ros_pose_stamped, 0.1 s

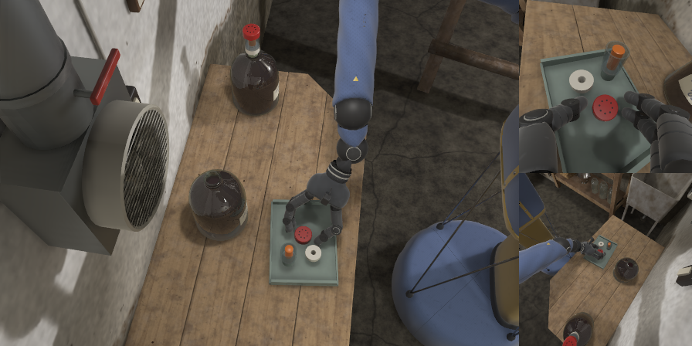R 645 208 843, 31 57 -76, 94 -29 17, 60, tips 0 -42 176, 15 41 178, -15 40 178. Base. Camera 613 745 2057, 14 -49 -86, -98 -20 -4
pose: {position: {x: 0.6449, y: 0.2080, z: 0.8430}, orientation: {x: -0.737, y: -0.579, z: -0.321, w: 0.138}}
gripper: {position: 0.0595}
thumb: {thumb_x: 0.0000, thumb_y: -0.0417, thumb_z: 0.1764}
index: {index_x: 0.0152, index_y: 0.0406, index_z: 0.1782}
middle: {middle_x: -0.0152, middle_y: 0.0400, middle_z: 0.1780}
base: {forward: 0.0000, left: 0.0000, turn_left: 0.000}

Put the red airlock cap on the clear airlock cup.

pose: {position: {x: 0.6455, y: 0.2076, z: 0.8365}, orientation: {x: -0.737, y: -0.579, z: -0.322, w: 0.137}}
gripper: {position: 0.0604}
thumb: {thumb_x: 0.0000, thumb_y: -0.0420, thumb_z: 0.1764}
index: {index_x: 0.0152, index_y: 0.0403, index_z: 0.1782}
middle: {middle_x: -0.0152, middle_y: 0.0411, middle_z: 0.1775}
